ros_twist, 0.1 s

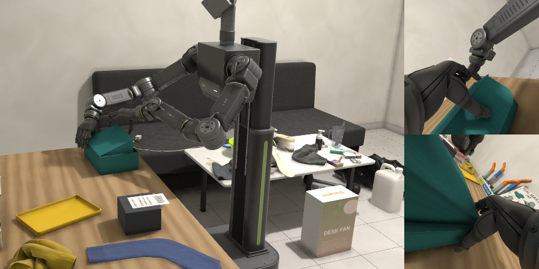R 638 -87 833, 14 22 -97, 51 82 26, 81, tips 13 -11 103, 17 90 104, 3 90 105, -11 90 102, -23 88 86. L 515 -58 913, 35 -38 -86, -73 46 -50, 77, tips 15 11 102, 18 -78 106, 3 -78 105, -10 -79 102, -23 -80 90. Base. Camera 1012 1789 1499, -41 -86 -31, -91 42 3

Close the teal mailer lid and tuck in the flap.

right_twist: {linear: {x: 0.000, y: 0.000, z: 0.000}, angular: {x: 0.00, y: 0.00, z: 0.00}}
right_gripper: {position: 0.081}
right_thumb: {thumb_x: 0.000, thumb_y: 0.000, thumb_z: 0.000}
right_index: {index_x: 0.000, index_y: 0.000, index_z: 0.000}
right_middle: {middle_x: 0.000, middle_y: 0.000, middle_z: 0.000}
right_ring: {ring_x: 0.000, ring_y: 0.000, ring_z: 0.000}
right_little: {little_x: 0.000, little_y: 0.000, little_z: 0.000}
left_twist: {linear: {x: 0.074, y: 0.005, z: -0.024}, angular: {x: 0.41, y: 0.59, z: 0.00}}
left_gripper: {position: 0.061}
left_thumb: {thumb_x: -0.005, thumb_y: -0.024, thumb_z: -0.001}
left_index: {index_x: 0.000, index_y: 0.000, index_z: 0.000}
left_middle: {middle_x: 0.000, middle_y: 0.000, middle_z: 0.000}
left_ring: {ring_x: 0.000, ring_y: 0.000, ring_z: 0.000}
left_little: {little_x: 0.000, little_y: 0.000, little_z: 0.000}
cmd_vel: {linear: {x: 0.000, y: 0.000}, angular: {z: 0.00}}
